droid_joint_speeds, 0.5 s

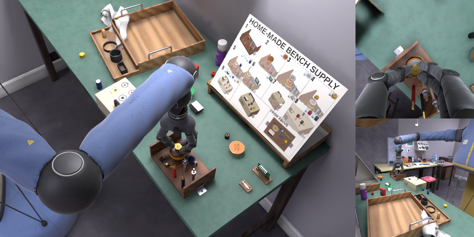R joints 88 48 -101 100 -78 -3 162, 757 -319 73, 0 0 -100, 94 -34 0, 16, tips 0 -21 177, 15 17 178, -15 18 178. Torso joints 738. Base. Camera 608 -993 1159, 13 58 -80, 98 -22 0

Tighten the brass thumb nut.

[0.07, 0.00, -0.09, 0.02, 0.05, 0.03, -0.96, 0.85, 0.000, -0.006, 0.001, 0.000, 0.008, 0.001, 0.000, 0.006, 0.000, -0.003, 0.000, 0.000, 0.000]
